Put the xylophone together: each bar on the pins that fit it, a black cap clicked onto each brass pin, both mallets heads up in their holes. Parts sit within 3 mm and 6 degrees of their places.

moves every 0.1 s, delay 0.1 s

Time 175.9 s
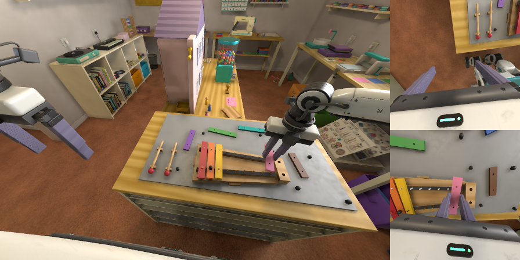C546 R572612320500600500595500470027e620526265 L415572300500600500599500486128e364533253 E508547

R486507492500489500500
R492508496500494500500
R497506498500497500500
hold
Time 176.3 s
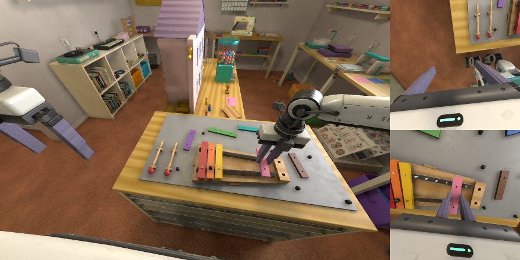C546 R567615317500600500599500485027e619527267 L415572300500600500599500486128e364533253 E508547

hold
R500500500
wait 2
R500504500
R500508501
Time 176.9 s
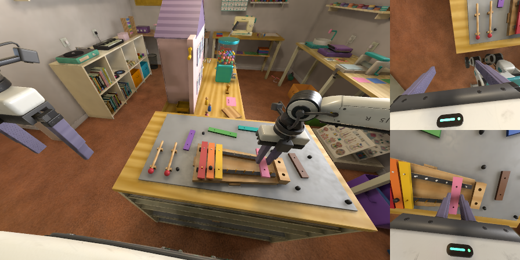C546 R567615317500600500599500485027e619527267 L415572300500600500599500486128e364533253 E508547

R500509501
R500509500
R500509500
R500509500500500500518
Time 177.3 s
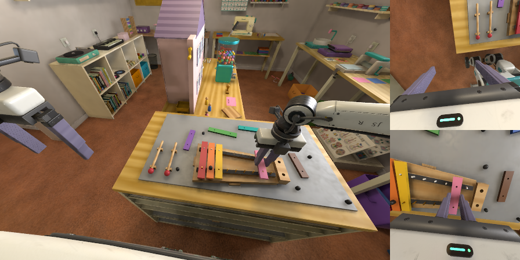C546 R567620317500600500599500485027e618529268 L415572300500600500599500486128e364533253 E508547

R500506500
hold
hold
hold
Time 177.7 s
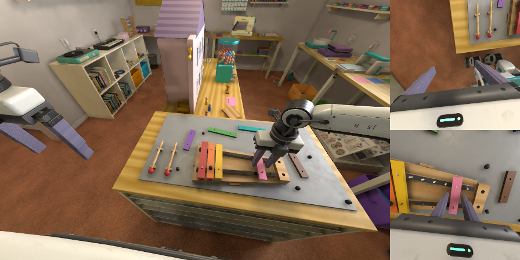C546 R567622317500600500599500485041e618530269 L415572300500600500599500486128e364533253 E508547

hold
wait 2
R501493500
R504486501
R515483502500498500500e506492491
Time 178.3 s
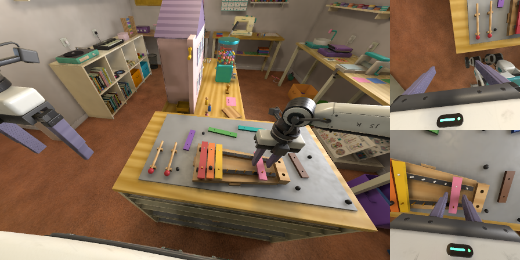C546 R567620317500600500599500485045e618529268 L415572300500600500599500486128e364533253 E508547

R528484503500497500500e511492484
R539488503499497500500e514496480
R545494504499497500500
R546498505500497500500
